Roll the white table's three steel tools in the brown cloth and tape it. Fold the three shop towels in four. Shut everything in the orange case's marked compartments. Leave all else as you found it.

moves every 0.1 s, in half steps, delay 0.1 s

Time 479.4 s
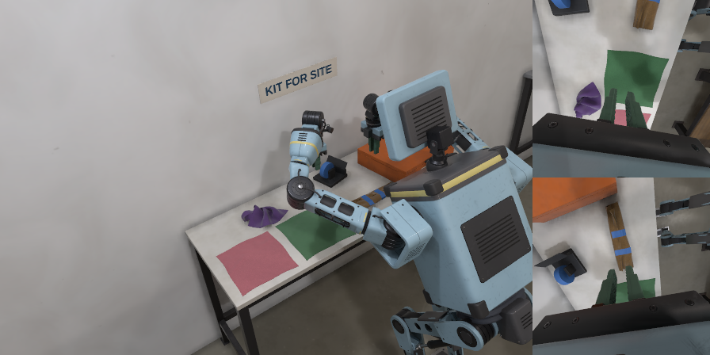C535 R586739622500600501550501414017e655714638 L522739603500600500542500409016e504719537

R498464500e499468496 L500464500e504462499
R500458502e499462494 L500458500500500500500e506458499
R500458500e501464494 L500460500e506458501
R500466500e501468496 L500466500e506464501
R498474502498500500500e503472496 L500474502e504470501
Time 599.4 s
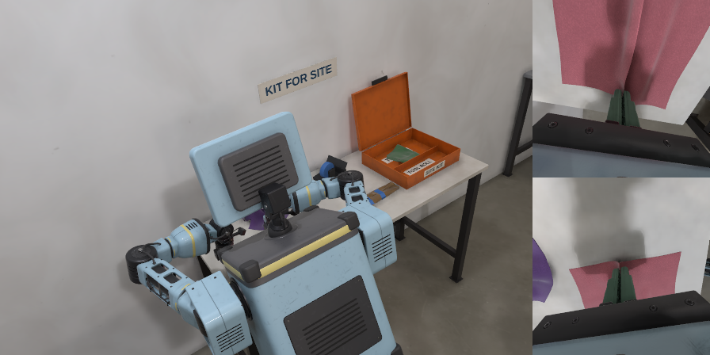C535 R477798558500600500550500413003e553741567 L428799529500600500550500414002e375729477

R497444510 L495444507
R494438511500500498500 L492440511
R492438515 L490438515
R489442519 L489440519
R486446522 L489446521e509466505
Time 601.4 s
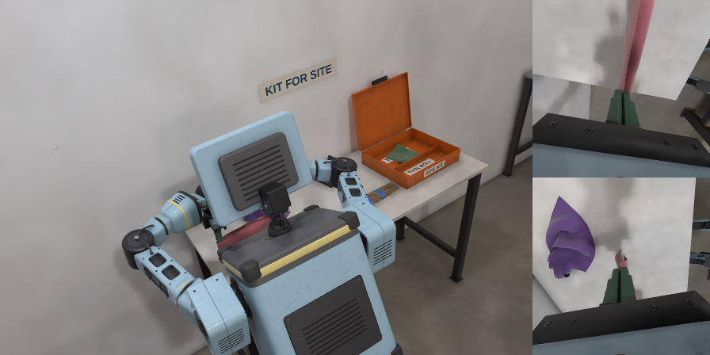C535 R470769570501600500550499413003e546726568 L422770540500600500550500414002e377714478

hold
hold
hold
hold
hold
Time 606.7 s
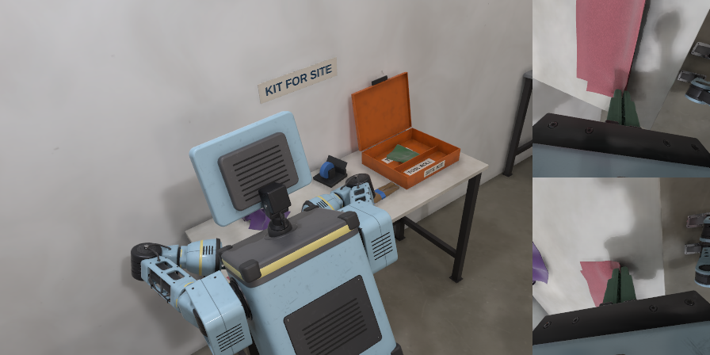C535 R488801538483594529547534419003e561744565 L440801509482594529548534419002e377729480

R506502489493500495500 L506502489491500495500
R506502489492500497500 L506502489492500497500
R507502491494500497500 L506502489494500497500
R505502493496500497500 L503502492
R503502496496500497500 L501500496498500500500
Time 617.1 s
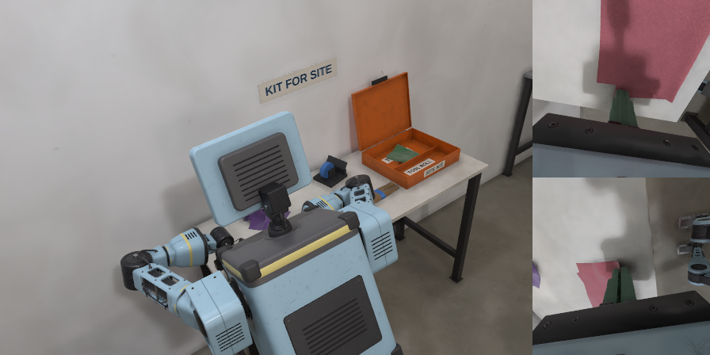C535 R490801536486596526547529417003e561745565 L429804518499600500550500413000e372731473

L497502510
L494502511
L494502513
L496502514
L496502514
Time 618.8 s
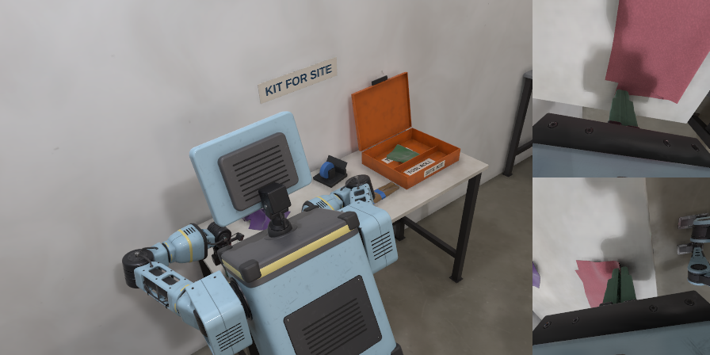C535 R490801536486596526547529417003e561745565 L426801525499600500550500413000e372729474

L496482497
hold
hold
R500500500498500500514
R500500500498500500507
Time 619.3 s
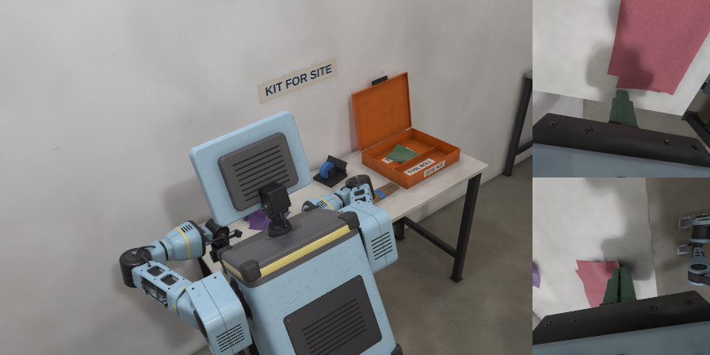C535 R490801536486596526547529417004e561745565 L425798524499600500550500413000e372728473

R500500500500500500506
hold
hold
hold
R500500500500500500508
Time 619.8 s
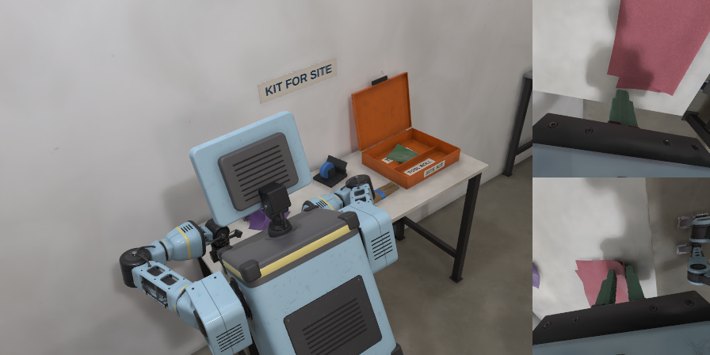C535 R490801536486596525547529417018e561745565 L425798524499600500550500413000e372728473

hold
hold
hold
R502482498500500500505e497484504 L492490499500500500514
R503466494500498500508e495474505 L482482497500500500510
R501460494500496498500 L478478497
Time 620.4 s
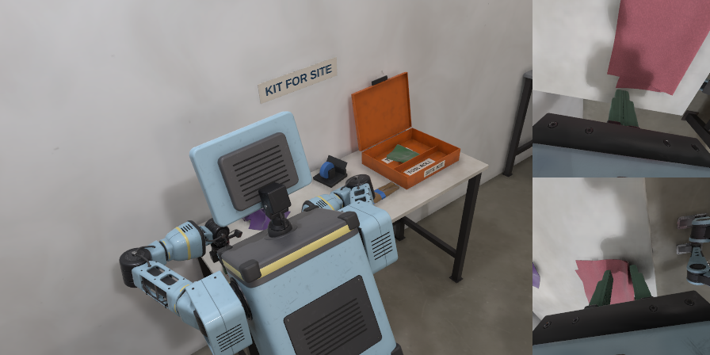C535 R490799536486596525548529417034e561742566 L424797524499600500550500413013e371727472

R496464497499492496503 L476480496500498500505
R492470501497486493500 L476478496
R486474502496480489500 L478478497500500500508
R482476501494474487500 L480478497
R477476505492470485505 L478480497500500500505
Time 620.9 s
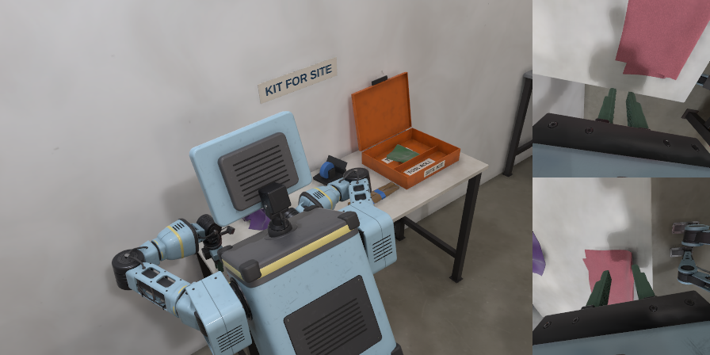C535 R488791535488597522557525422037e558738567 L419792523499600500551500414019e368724468

R477478505492468485500 L478480497
R477478505492468485500 L478480497500500500504
R477478507492468485500 L478478497
R479480507492468485504 L478478497500500500503
R479482505494468487500 L480478497
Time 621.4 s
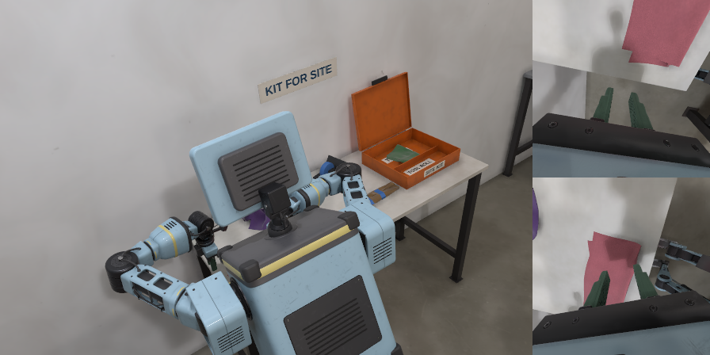C535 R482784537498599512582508443046e549731568 L413786522500600500550500414031e365721463

R477482505496468489500 L480478497500500500504
R475488502495468491500 L480480497
R476492500495466493500e474488500 L478480497498500500503
R476496500496464497500e480490499 L478478497e494484485
R474500498496464499500 L480478497
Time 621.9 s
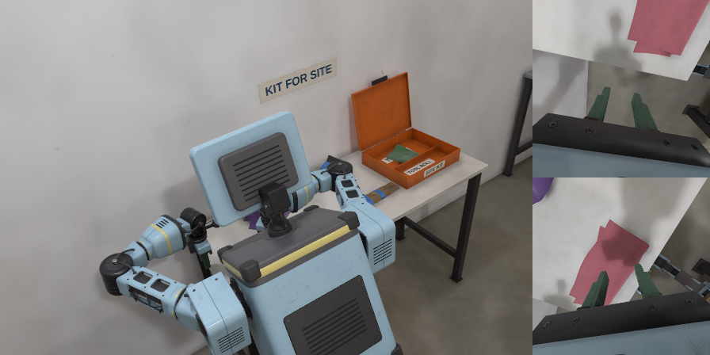C535 R475781537504600508596498471046e541728568 L407780521500600500551500414038e364719459

R472500500496464501500 L482480497
R474502498496464501500 L484486498500500500504
R474500498496466501500 L484484498
R474500498496466499500 L486484498
R474500498496464499500 L486484498
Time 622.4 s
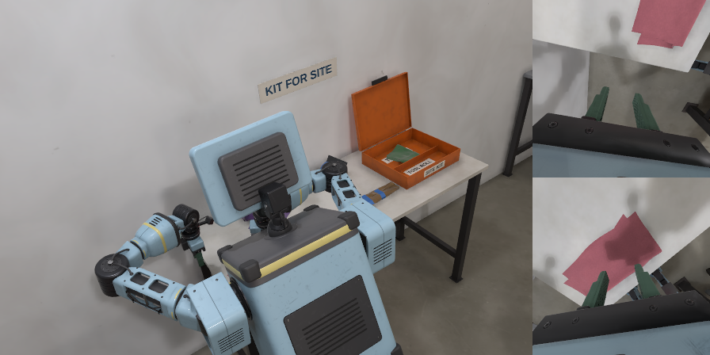C535 R468781537502600505600498504046e536729567 L403775521500600500550500414042e362716456

R474500498496464501500 L486484498500500500503
R474500498496464501500 L488488498
R474500498496466499500 L492492499
R476500498498468500500 L494496499
R480500499498472502500 L494496499
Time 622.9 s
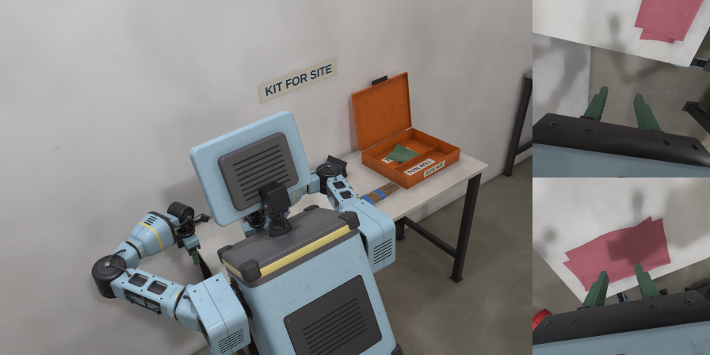C535 R462781536501600502594498534046e532730566 L400772520500600500550500414045e362716454

R486500500498482502500 L496494499
R492500499498488500500 L496494499
hold
hold
hold
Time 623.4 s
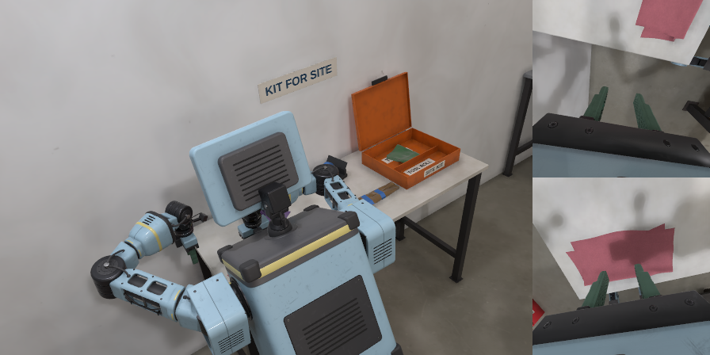C535 R459781536500600501587499549046e529730566 L399771520500600500550500414045e362715453

R502532498
R505564495500502500500
R507578493500504500500
R505570493e504532499
R503552494
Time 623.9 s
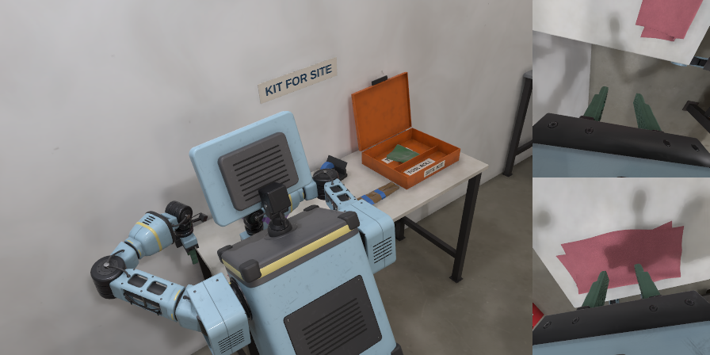C535 R460792535501600501588499547046e530736566 L399771520500600500550500414045e362715453

R503532496
R500522498
R502522498
R500518498
R500514500
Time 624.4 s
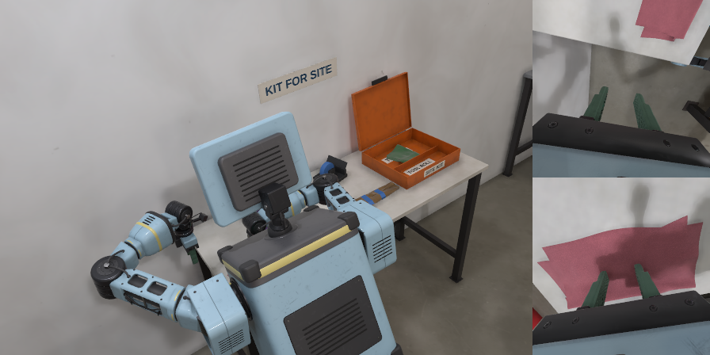C535 R460802534500600501588499547046e530741565 L399771520500600500550500414045e362716453

R500508500
hold
R500500500
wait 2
R500504500
R500506500
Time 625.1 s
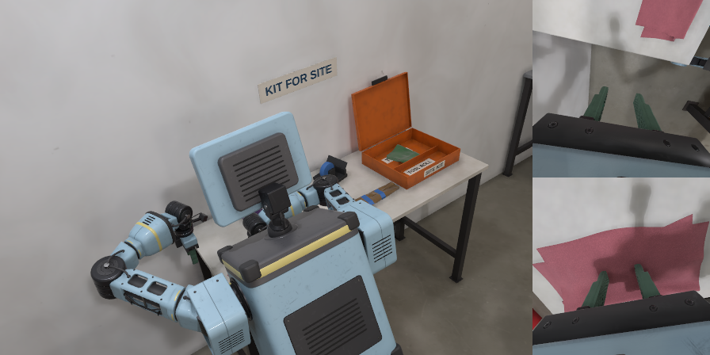C535 R460803534500600501588499547046e530742565 L399771520500600500550500414045e362716453

R500508500
R500508500
hold
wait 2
R500508500500502500495
hold
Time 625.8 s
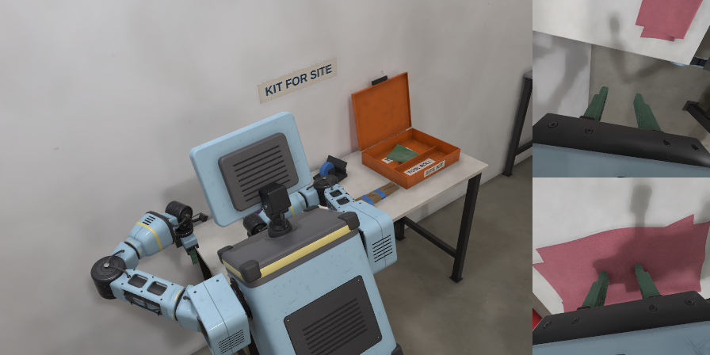C535 R460804534500600501589500547041e530742565 L399771520500600500550500414045e362716453

R502506500
hold
R502508500500500498495
hold
R502508500498500500495
hold
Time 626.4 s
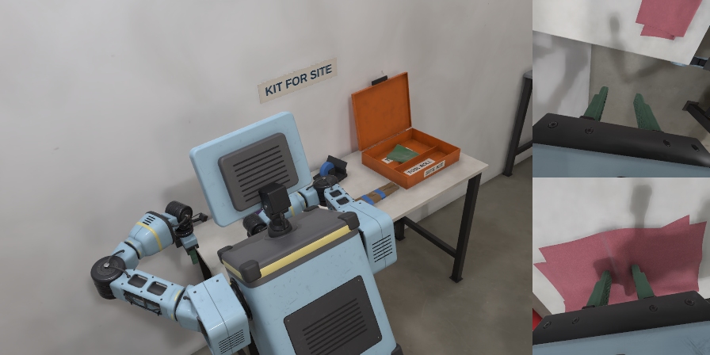C535 R460804534500600501589499546036e530742565 L399771520500600500550500414045e362716453

R502506500500500498495
hold
R500508500500500500495
hold
R502508500500500498495
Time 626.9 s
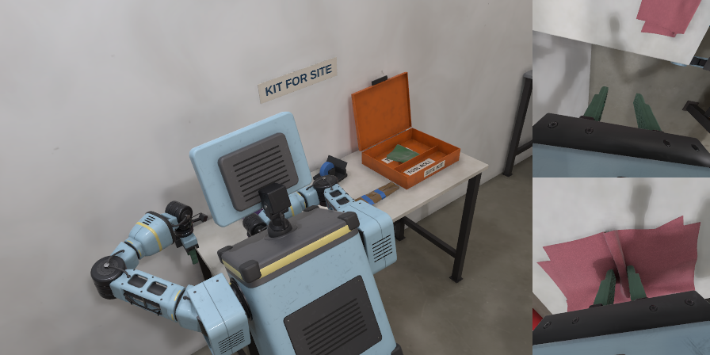C535 R460804534500600501589500546022e530742565 L399771520500600500550500414045e362716453

hold
R502508500500500500495
hold
R502506500498500498494
R502508500498500498494
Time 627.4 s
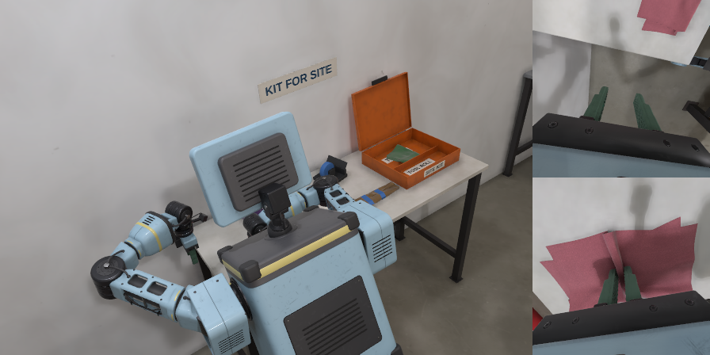C535 R460804534500600501589500546012e530742565 L399771520500600500550500414045e362716453

hold
hold
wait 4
R502502500
R502494500
R500484500
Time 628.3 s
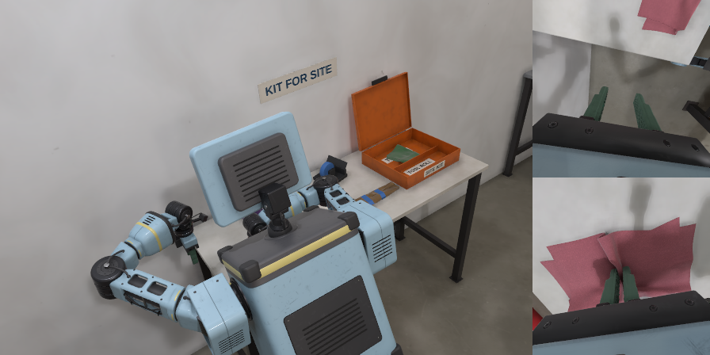C535 R460804534500600500589499546008e530742565 L399771520500600500550500414045e362716453

R500474500500498502500
R500460498
R500448500
R500438502
R501432506
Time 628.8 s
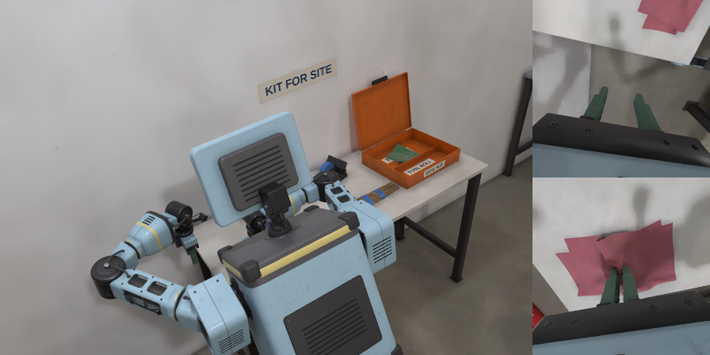C535 R460794534500600500588500547008e531738566 L399771520500600500550500414045e362716453

R502426510
R502424514
R505424521
R508426529
R512430538
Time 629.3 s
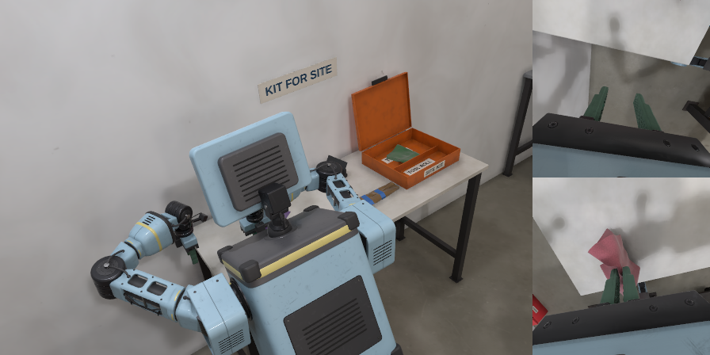C535 R461773538499600500588500547008e532727567 L399771520500600500550500414045e362716453

R515436545
R518440553e526462500
R522442556
R520448552
R518458543e521460497
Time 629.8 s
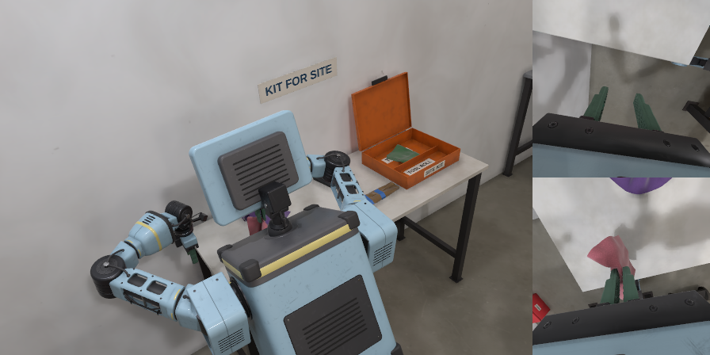C535 R466756551499600500588501547008e539718567 L399771520500600500550500414045e362715453

R511468532e515462496
R507480521e510480498
R504490511
hold
hold
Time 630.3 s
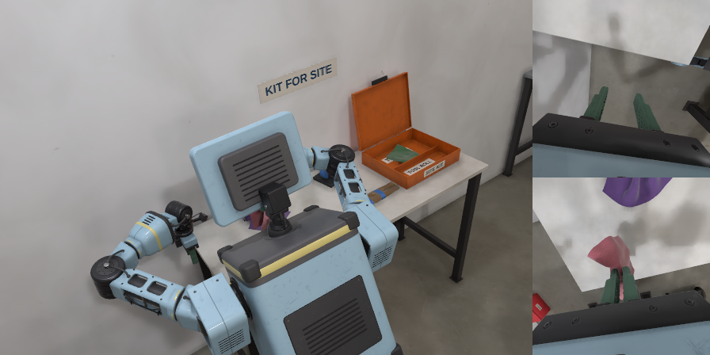C535 R468750558500600500588500547008e543711567 L399771520500600500550500414045e362715453

hold
hold
hold
hold
hold
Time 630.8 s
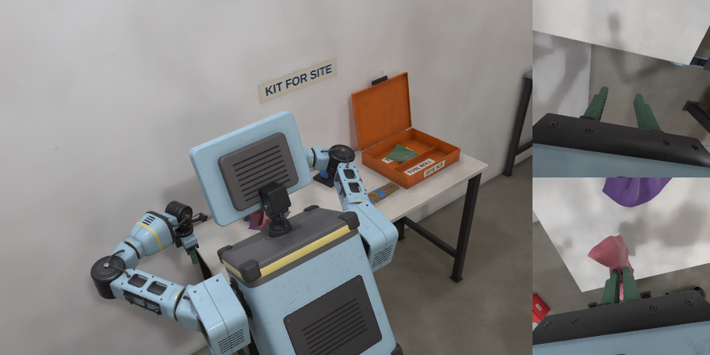C535 R468750558500600500588500547008e543712567 L399771520500600500550500414045e362715453

hold
hold
hold
hold
hold
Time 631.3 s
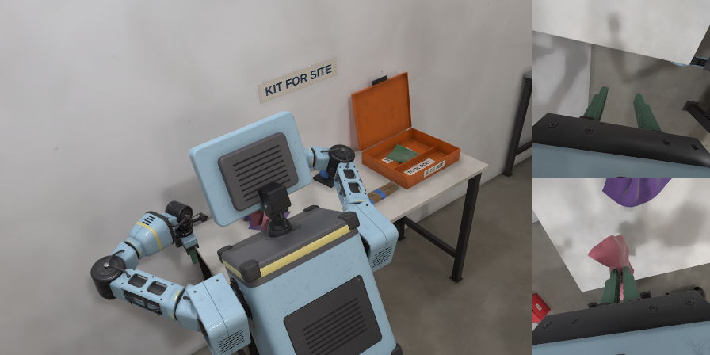C535 R468750558500600500588500547008e543712567 L399771520500600500550500414045e362715453

hold
hold
B500499500
B500497500
B500494500
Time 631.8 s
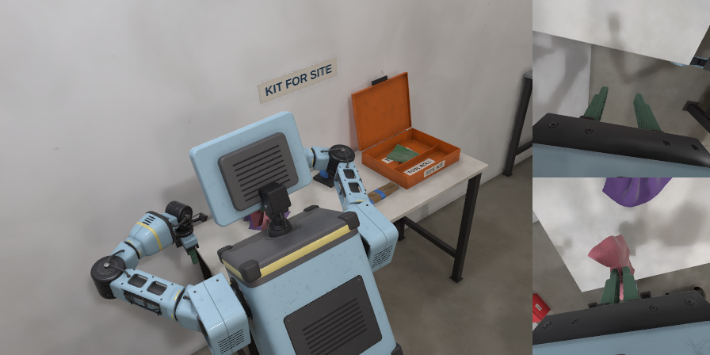C535 R468750558500600500588500547008e543712567 L399771520500600500550500414045e362715453

B500492500
B501489500
B501487500
B501485500
B500484500
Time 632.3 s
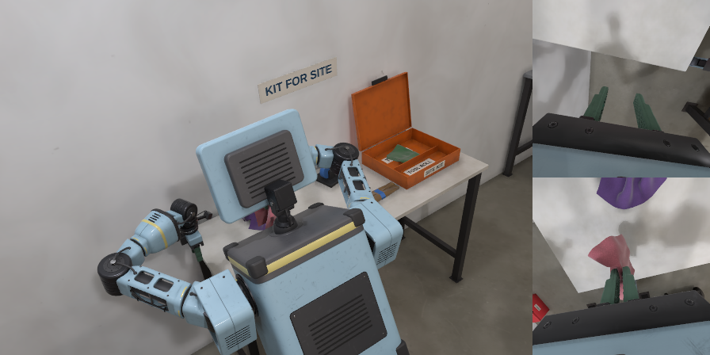C535 R473750561500600500588500547008e547712569 L404771523500600500550500414045e366715456

B500482500
B501479500
B501477500
B501476500
B501474500
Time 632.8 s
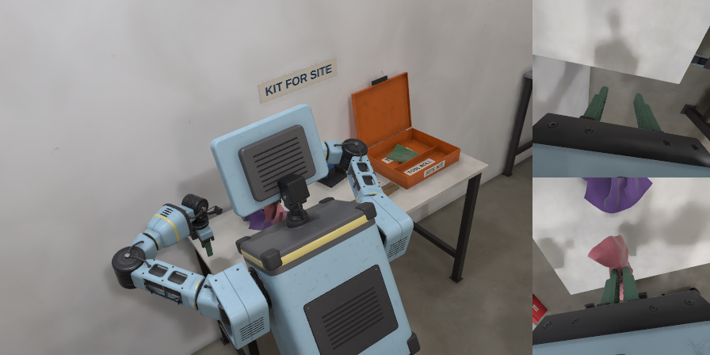C535 R483751567500600500588500547008e558712576 L414771529500600500550500414045e377715463

B501472500
B501471500
B501469500
B501467500
B502467500
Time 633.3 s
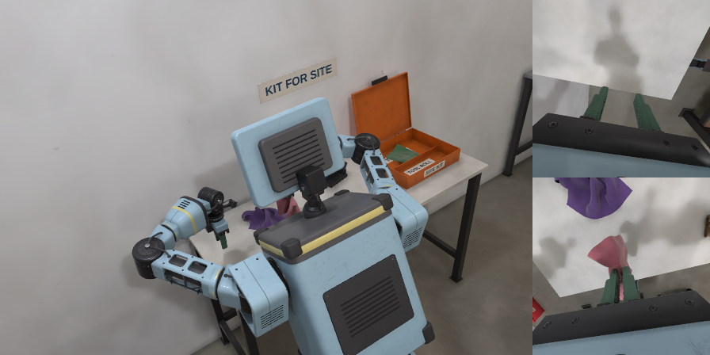C535 R497750575500600500588500547008e572712585 L428771538500600500550500414045e391715471

B502465500
B501464500
B501463500
R502500498 B502462500
B502461500
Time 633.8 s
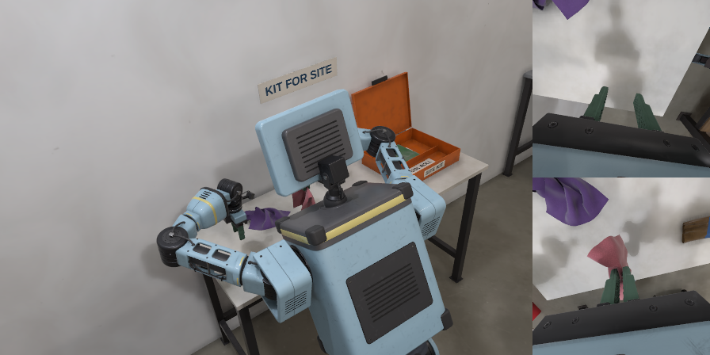C535 R512750584500600500588500547008e585712593 L443771547500600500550500414045e404715479

B501461500
B501460500
B502459500
B502460500
B502459500
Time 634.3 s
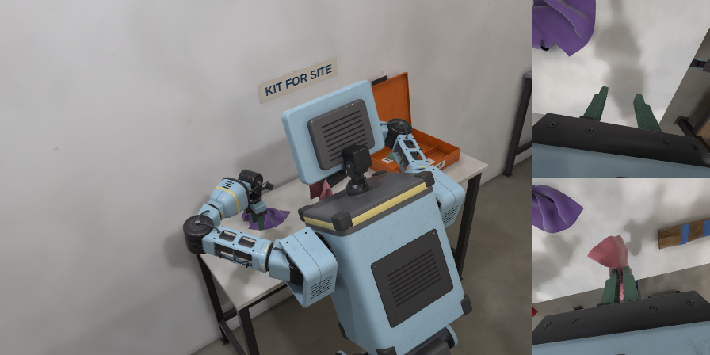C535 R531750596500600500588500547008e603712604 L461771558500600500550500414045e422715491

B501459500
B501459500
B502459500
B502459500
B502460500
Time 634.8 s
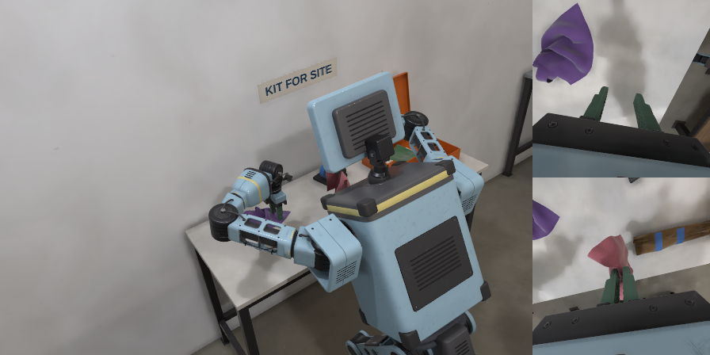C535 R551750608500600500588500547008e626712618 L482771571500600500550500414045e445715504

B501461500
B501461500
B501462500
B502463500
B502464500
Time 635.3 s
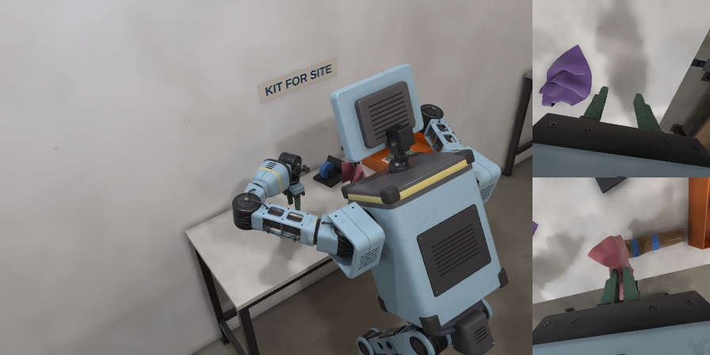C535 R567750618500600500588500547008e640712626 L498771581500600500550500414045e459715513

B501465500
B501466500
B501467500
B501469500
B501470500
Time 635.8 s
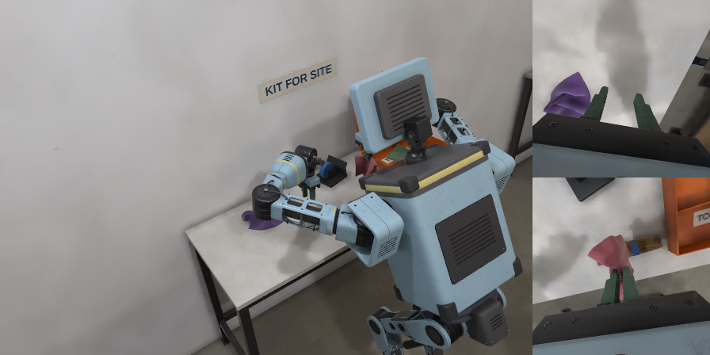C535 R584751629500600500588500547008e659712638 L515771591500600500550500414045e478715525

B502472500
B501474500
B501476500
B501477500
B501479500
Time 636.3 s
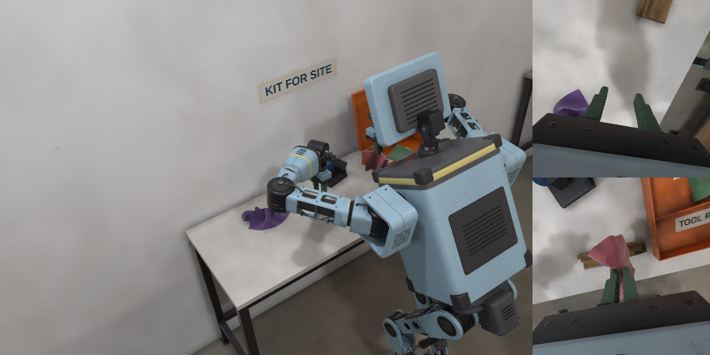C535 R595751635500600500588500547008e669712644 L526771598500600500550500414045e487715531

B501481500
B501483500
B500485500
B500488500
B500490500
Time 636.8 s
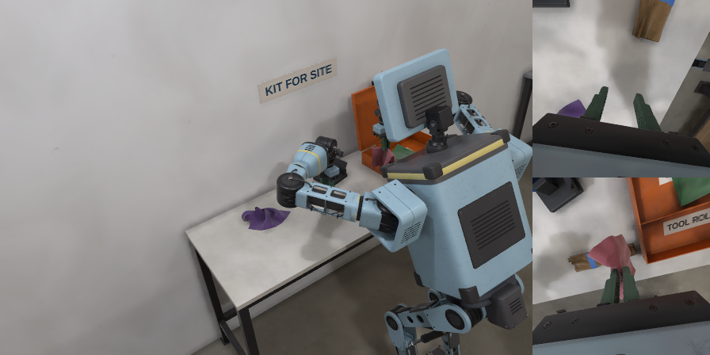C535 R603751640500600500588500547008e677712649 L534771603500600500550500414045e496715536

B501492500
B500494500
B500496500
hold
hold
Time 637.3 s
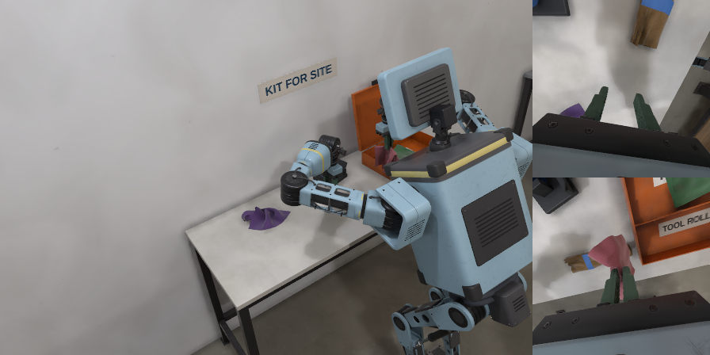C535 R606750642500600500588500547008e681712651 L537771604500600500550500414045e499715538

hold
hold
hold
hold
hold
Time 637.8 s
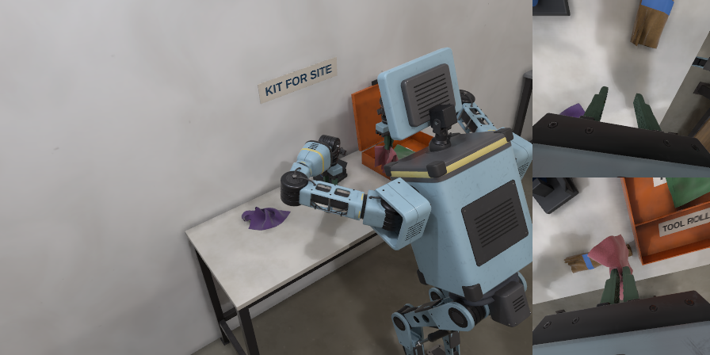C535 R606751642500600500588500547008e681712651 L537771604500600500550500414045e499715538

hold
hold
hold
hold
hold
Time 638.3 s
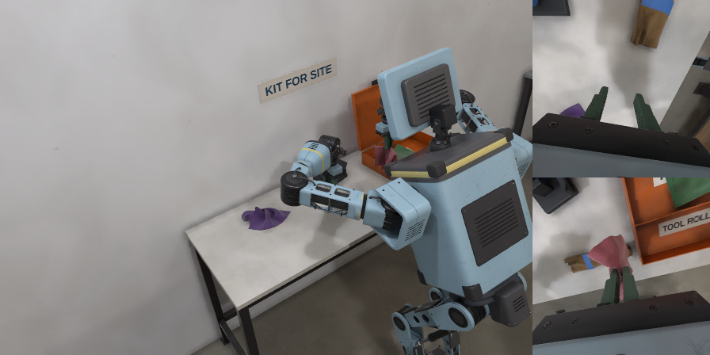C535 R606751642500600500588500547008e681712651 L537771604500600500550500414045e499715538

hold
hold
hold
hold
hold
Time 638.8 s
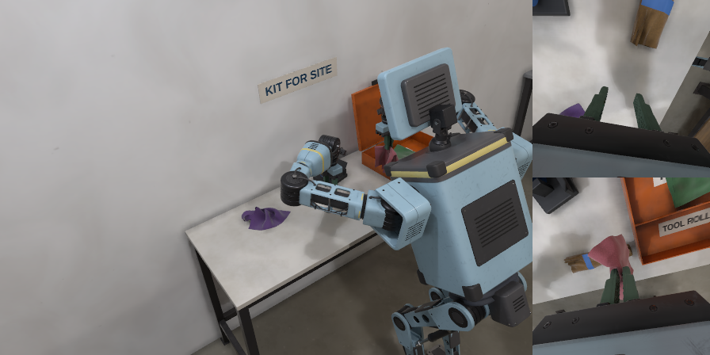C535 R606751642500600500588500547008e681712651 L537771604500600500550500414045e499715538

hold
R499500506
R498502540500496500500
R496506576500492500500
R498508593500492500500
R498510593500492500500
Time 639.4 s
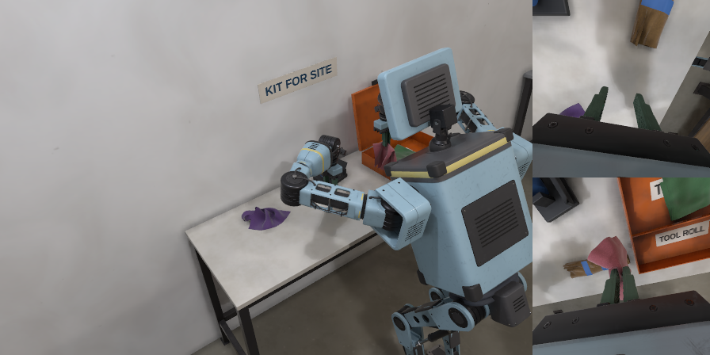C535 R605751655500600500586500551008e680713652 L537771604500600500550500414045e499715538

R499516587
R502522581
R503528571502498500500
R505534561
R503540545
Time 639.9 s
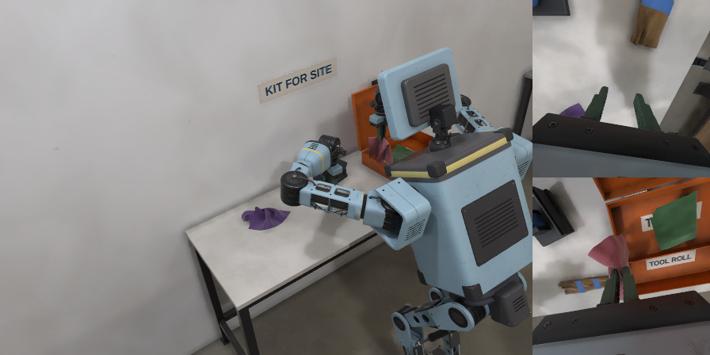C535 R606758676500600500585500553008e678717652 L537771604500600500550500414045e499715538

R503544533
R501546520
R502546512500500502500
R501540506
R501536504497500504500
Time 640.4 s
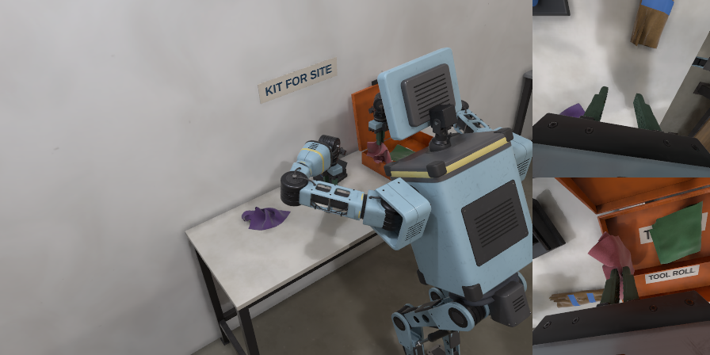C535 R606769681499600500585501553008e677722652 L537771604500600500550500414045e499715538

R503530505497500506500
R509526505497502506500
R515522508497500508500
R522518514495500509500
R528516516492500511500
